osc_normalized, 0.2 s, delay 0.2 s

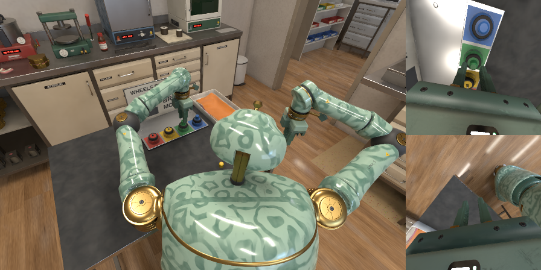R 442 -254 130, 0 0 -100, -100 0 0, 22. L 639 170 82, 0 1 -100, -85 -53 0, 29. Base. Camera -129 101 691, 73 -3 -68, -2 -100 2

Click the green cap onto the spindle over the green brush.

[0.000, 0.000, 0.000, 0.000, 0.000, 0.000, 0.60, 0.000, 0.000, 0.000, 0.000, 0.000, 0.000, 1.00, 0.000, 0.000, 0.000]
